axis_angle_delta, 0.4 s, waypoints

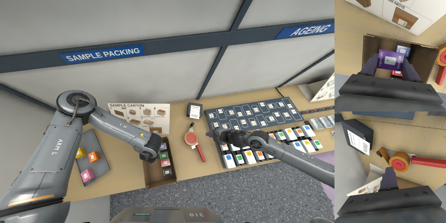R 372 -277 983, 30 41 -86, -82 -34 -45, 0. L 276 95 992, 17 6 -98, 21 -98 -2, 63. Base. Head 0 67. Camera 218 0 1732, 39 0 -92, 0 -100 0

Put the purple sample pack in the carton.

right position: 0.0 0.1 0.0; rotation: -0.04 -0.24 0.97 0.5
left position: 0.5 1.7 -7.4; rotation: 0.49 -0.87 -0.05 11.4; gripper: 5.6
base: 0.0 0.0 0.0
head: -0.6 -0.4
